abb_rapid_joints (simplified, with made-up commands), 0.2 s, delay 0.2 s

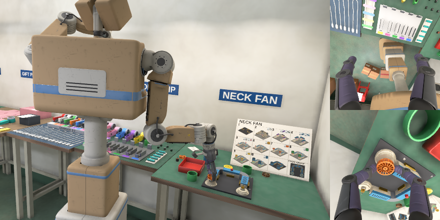R joints -8 -7 67 107 -30 -84 -51, 140 -544 53, 5 -20 -98, 97 26 0, 35, tips 0 -25 146, 0 27 146. L joints 131 5 -112 85 -77 42 -104, 393 117 458, 0 0 -100, 0 -100 0, 126, tips 0 75 146, 0 -74 147. Torso joints 661. Base. Camera -917 -425 558, 98 13 -18, 14 -99 7
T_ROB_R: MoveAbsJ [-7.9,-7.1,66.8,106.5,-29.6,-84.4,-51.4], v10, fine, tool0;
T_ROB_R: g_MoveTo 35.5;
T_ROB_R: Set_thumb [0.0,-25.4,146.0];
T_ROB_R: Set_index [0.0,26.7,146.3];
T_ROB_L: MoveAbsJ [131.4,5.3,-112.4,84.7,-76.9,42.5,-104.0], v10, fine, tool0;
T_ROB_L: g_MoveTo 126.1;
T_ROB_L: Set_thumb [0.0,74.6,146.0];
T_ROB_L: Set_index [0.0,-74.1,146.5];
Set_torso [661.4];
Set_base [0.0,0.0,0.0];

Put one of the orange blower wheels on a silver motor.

T_ROB_R: MoveAbsJ [-7.9,-7.1,66.7,106.4,-29.6,-84.3,-51.4], v10, fine, tool0;
T_ROB_R: g_MoveTo 47.0;
T_ROB_R: Set_thumb [0.0,-32.1,146.2];
T_ROB_R: Set_index [0.0,32.8,146.6];
